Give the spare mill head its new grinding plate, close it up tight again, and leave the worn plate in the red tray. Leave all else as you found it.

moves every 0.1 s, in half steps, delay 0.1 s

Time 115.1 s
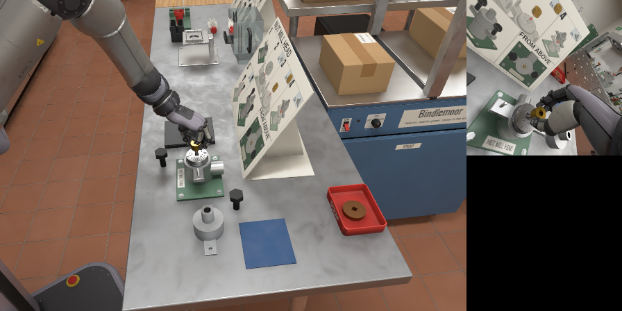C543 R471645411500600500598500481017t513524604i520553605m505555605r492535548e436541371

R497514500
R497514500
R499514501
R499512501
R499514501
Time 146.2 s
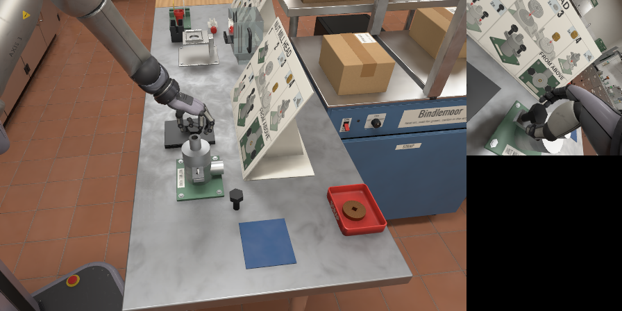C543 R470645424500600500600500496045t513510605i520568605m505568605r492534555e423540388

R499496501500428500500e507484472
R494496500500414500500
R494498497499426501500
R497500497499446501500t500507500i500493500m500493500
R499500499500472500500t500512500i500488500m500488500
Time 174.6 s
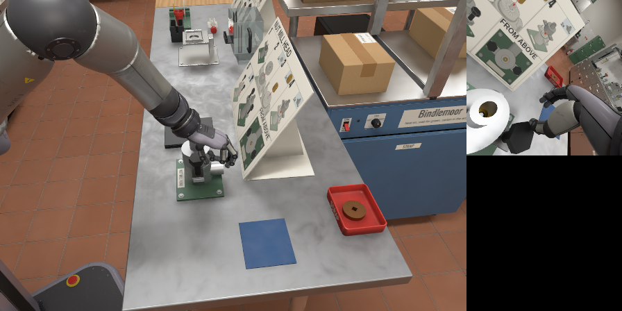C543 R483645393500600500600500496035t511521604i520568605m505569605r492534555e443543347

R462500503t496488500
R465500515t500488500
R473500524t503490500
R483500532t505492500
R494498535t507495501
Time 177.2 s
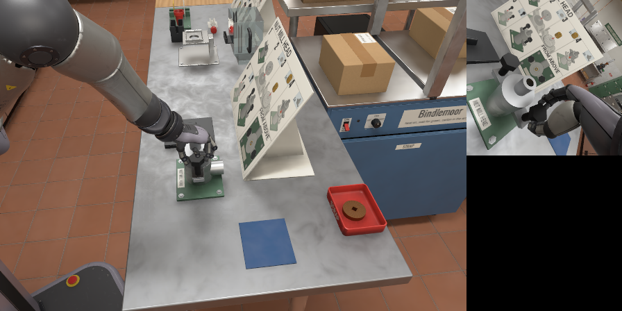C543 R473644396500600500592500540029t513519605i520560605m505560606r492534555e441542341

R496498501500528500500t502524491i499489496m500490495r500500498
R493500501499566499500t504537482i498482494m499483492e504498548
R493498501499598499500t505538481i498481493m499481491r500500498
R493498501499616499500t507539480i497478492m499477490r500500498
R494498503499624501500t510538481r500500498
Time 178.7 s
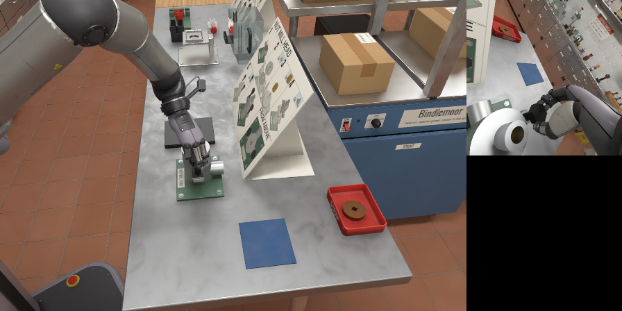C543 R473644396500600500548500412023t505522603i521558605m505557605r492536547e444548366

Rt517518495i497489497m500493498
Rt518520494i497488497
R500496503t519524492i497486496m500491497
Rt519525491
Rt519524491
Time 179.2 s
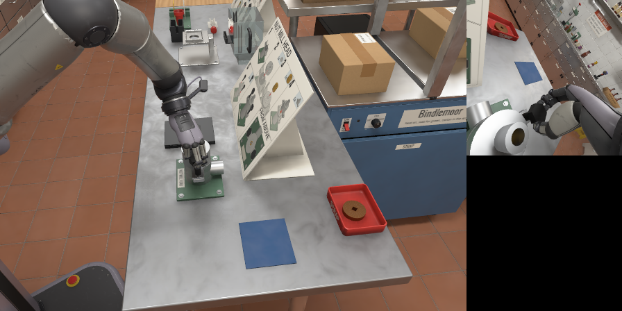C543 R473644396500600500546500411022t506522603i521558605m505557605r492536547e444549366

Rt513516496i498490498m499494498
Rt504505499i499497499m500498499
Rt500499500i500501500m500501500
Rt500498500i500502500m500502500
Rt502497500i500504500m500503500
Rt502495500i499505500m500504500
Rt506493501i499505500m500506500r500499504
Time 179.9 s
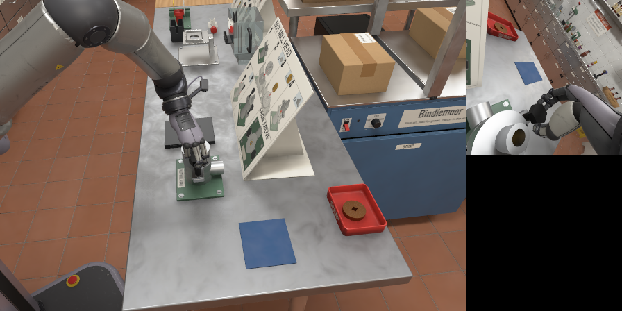C543 R473644396500600500545500411029t504519603i521561605m505560605r492536547e444549366

Rt507494501i499502500m500504500
Rt506497501r500499505
Rt503500500r500499504
R497492500t501496500i500505500m500505500r500499504
R497466500t501490500i500511500m500511500
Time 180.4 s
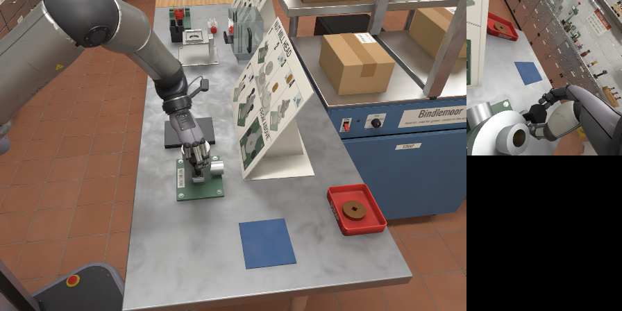C543 R473644396500600500545500411039t512513604i520565605m505565605r492534553e444549366

R494438500
R486412499500496500500
R476404498500490500500
R471418494500478500500
R468438494500466500500
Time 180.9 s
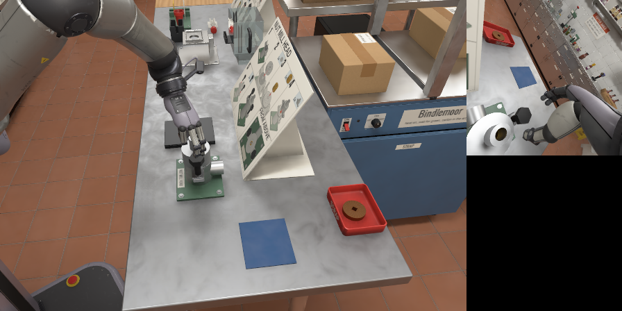C543 R471631396500600500548500412059t513503604i520575605m505575605r492534555e441543361

R465456494500458500500
R463468496500454500500
R459474494500454500500
R456478494500452500500
R455480492500452500500
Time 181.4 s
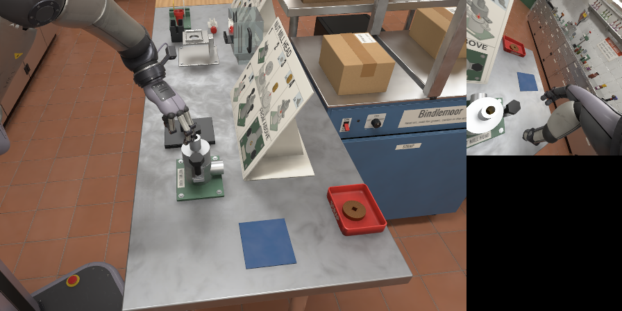C543 R464623395500600500571500430060t513503604i520575605m505575605r492534555e435535352

R455484492499454499500
R459498494500464500500
R466512496500474500500
R479514498
R489510500499492501500
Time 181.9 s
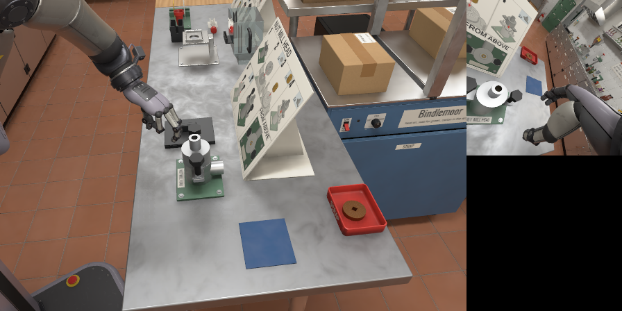C543 R456622393500600500587500451060t513503604i520575605m505575605r492534555e432533345

hold
hold
R499500501500500500500
hold
hold
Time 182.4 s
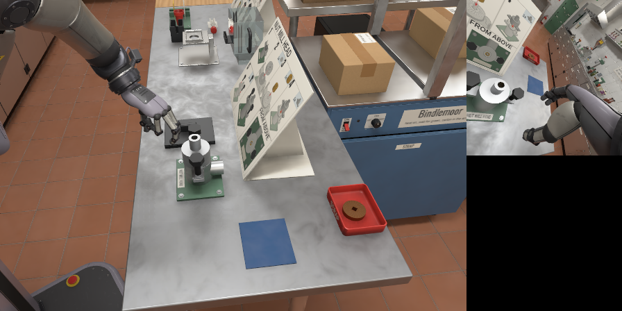C543 R456623393500600500588500453060t513503604i520575605m505575605r492534555e432533345

hold
hold
hold
hold
hold
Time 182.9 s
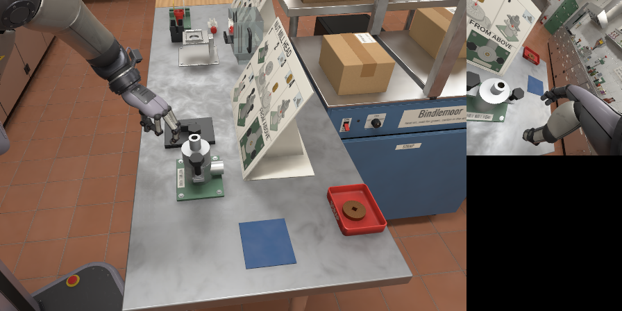C543 R456623393500600500588500453060t513503604i520575605m505575605r492534555e432533345

done
